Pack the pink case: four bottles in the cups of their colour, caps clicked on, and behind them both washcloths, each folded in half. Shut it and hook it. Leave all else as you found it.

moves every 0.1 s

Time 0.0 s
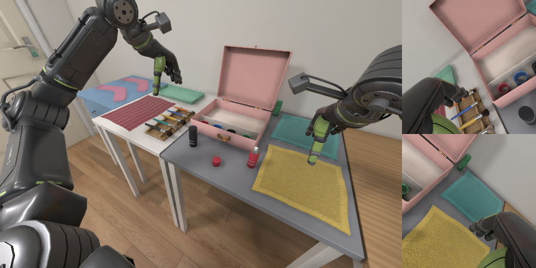C538 R570565320500600499549500587096t515488623i521606624m504606625r487607622l472604602e612538248 L472544370500600501452500413096t515512623i521394624m504394625r487393622l472396602e409544320 E529538

R500499499 L500499499
R500497499 L500497499
R501491498e500493500 L500491498e500493500
R501484498e500485500 L501483498e500484500
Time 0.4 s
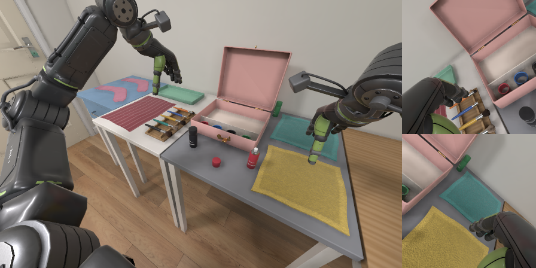C538 R570564320500600499549500587096t515488623i521606624m504606625r487607622l472604602e612539248 L472544370500600500452500413096t515512623i521394624m504394625r487393622l472396602e409545320 E529538

R501478499e500479500 L501477498e500479500
R500474499e499477500 L501474499e502478501
R500476499e499479501 L500476499e502480501
R500478498e500480500 L500478498e501480501
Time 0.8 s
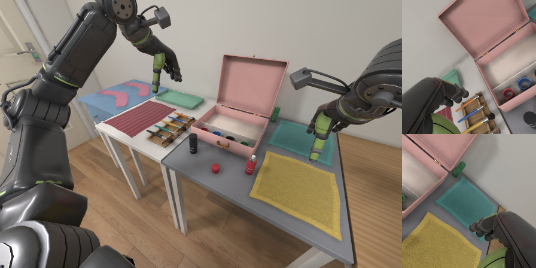C538 R570563320500600499549500587096t515488623i521606624m504606625r487607622l472604602e612538248 L472542370500600500452500413096t515512623i521394624m504394625r487393622l472396602e410544321 E529538

R500479498e500480500 L501479498e500480500
R501480499e500481500 L501479499e500481500
R501481499e500482500 L500480499e500481500
R500482499e500482500 L500481498e499482500
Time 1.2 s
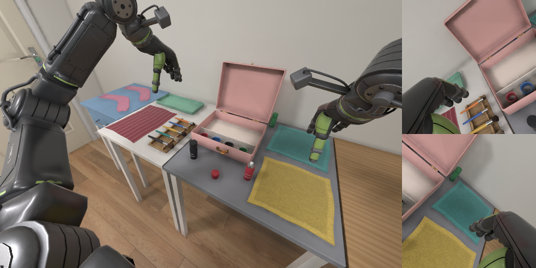C538 R570563320500600499549500587096t515488623i521606624m504606625r487607622l472604602e612538248 L472542370500600500452500413096t515512623i521394624m504394625r487393622l472396602e410544321 E529538

R500481498e500481500 L500480498e499482500
R500480498e500481500 L501480499e500481500
R501482498e500483500 L501482499e499482500
R501487499e501485500 L500487498e497485499
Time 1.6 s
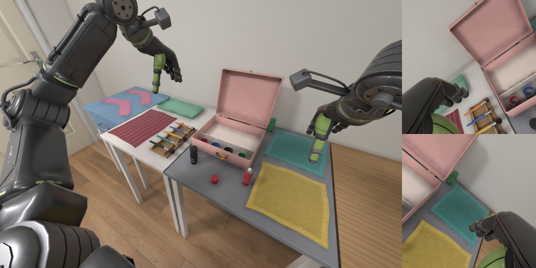C538 R570564320500600499549500587096t515488623i521606624m504606625r487607622l472604602e612538248 L472543370500600501451500413096t515512623i521394624m504394625r487393622l472396602e409544321 E529538

L500493498e496492498
R500498498 Le500497500
hold
hold
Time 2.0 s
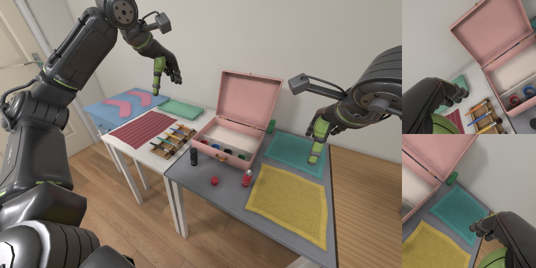C538 R570565320500600499549500587096t515488623i521606624m504606625r487607622l472604602e612538248 L472544370500600500452500413096t515512623i521394624m504394625r487393622l472396602e409544320 E529538

hold
E498500
E481504
E452510
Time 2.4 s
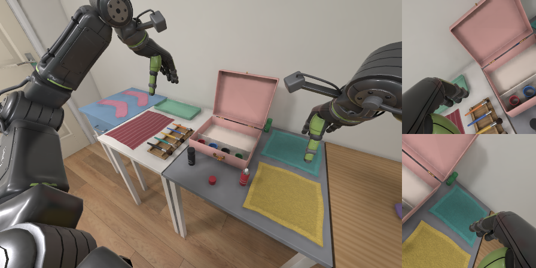C538 R568565321500600499547500588096t515488623i521606624m504606625r487607622l472604602e612538250 L469544369500600500453500412096t515512623i521394624m504394625r487393622l472396602e407544318 E528538

E421517
E401520
E401521
E420517
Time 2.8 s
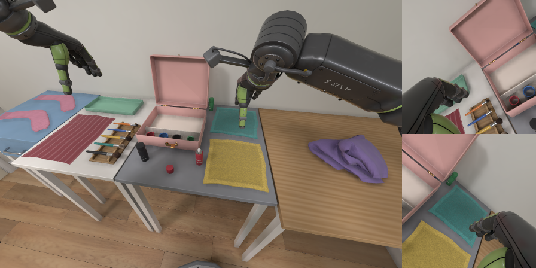C543 R523563342501600500507500600096t515488623i521606624m504606625r487607622l472604602e592536295 L413542345499600500494500400096t515512623i521394624m504394625r487393622l472396602e377541273 E504543

R501499499 E452510
hold
hold
hold
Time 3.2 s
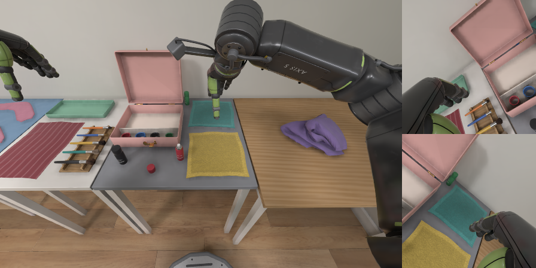C545 R509562344501600500495500600096t515488623i521606624m504606625r487607622l472604602e583535306 L400541334499600500505500400096t515512623i521394624m504394625r487393622l472396602e372541259 E497544

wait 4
Lr500504501
Li501500500m501500500r500524499l501512505
Li502500500m502500500r501558481l504543504
Lr502560455l507563481
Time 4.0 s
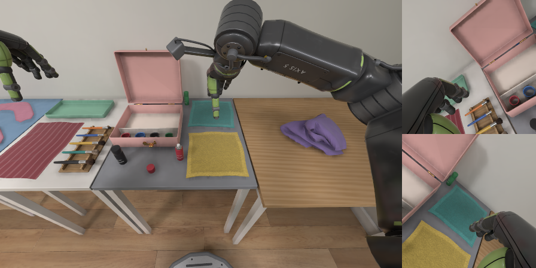C545 R509562344501600500495500600096t515488623i521606624m504606625r487607622l472604602e583535306 L400541334499600500506500400096t515512623i522395624m505394625r487421620l473411608e372541259 E497544

Li502500500r503540449l506551456
Ll503524456
Ll500502474
Ll500500494
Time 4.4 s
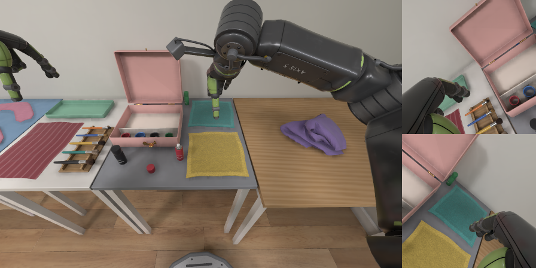C545 R509562344501600500495500600096t515488623i521606624m504606625r487607622l472604602e583535306 L400541334499600500506500400096t515512623i524395624m506394625r490461570l478462563e372541259 E497544

L503502500t500492501i500511501m500508500r500499496l500499497
L507513502t500488501i500515501m500512500
L511525505t500488501i500514500m500512500
L514539507t500495500i500504500m500510500
